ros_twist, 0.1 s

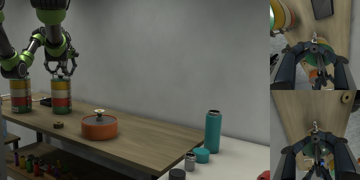R 572 272 1063, -1 0 -100, -100 -6 1, 17, tips 0 -18 145, 12 15 146, -12 16 146. L 566 418 1064, -1 1 -100, 94 -35 -1, 17, tips 0 17 145, 12 -17 146, -12 -16 146. Base. Camera -538 -1051 1322, 79 58 -21, 60 -80 2

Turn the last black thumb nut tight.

right_twist: {linear: {x: 0.000, y: 0.000, z: 0.000}, angular: {x: 0.02, y: 0.00, z: -1.64}}
right_gripper: {position: 0.002}
right_thumb: {thumb_x: 0.000, thumb_y: -0.015, thumb_z: 0.005}
right_index: {index_x: 0.000, index_y: 0.010, index_z: 0.004}
right_middle: {middle_x: 0.000, middle_y: 0.000, middle_z: 0.000}
left_twist: {linear: {x: 0.000, y: 0.000, z: 0.000}, angular: {x: 0.04, y: 0.00, z: -1.64}}
left_gripper: {position: 0.002}
left_thumb: {thumb_x: 0.000, thumb_y: 0.012, thumb_z: 0.010}
left_index: {index_x: 0.000, index_y: -0.018, index_z: -0.001}
left_middle: {middle_x: 0.000, middle_y: 0.000, middle_z: 0.000}
cmd_vel: {linear: {x: 0.000, y: 0.000}, angular: {z: 0.00}}
